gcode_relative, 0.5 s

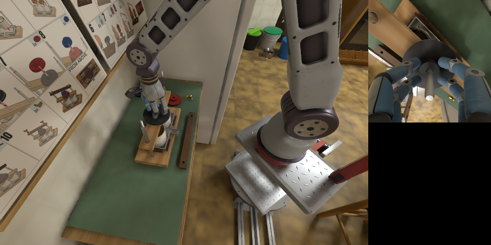R 609 -348 192, 0 0 -100, 8 -100 0, 30, tips 19 -23 146, 18 23 146, -18 22 146, -18 -23 146. Base. Camera 742 97 688, -31 -53 -79, -86 51 0

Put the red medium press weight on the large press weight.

G91 G1 X-14.7 Y-0.2 Z7.9 A0.0 B-0.7 C-1.0 S43.9
M100 (thumb) 0.1 -1.6 0.1
M100 (index) 0.0 0.6 0.1
M100 (middle) 0.0 2.0 0.1
M100 (ring) 0.0 -0.7 0.8
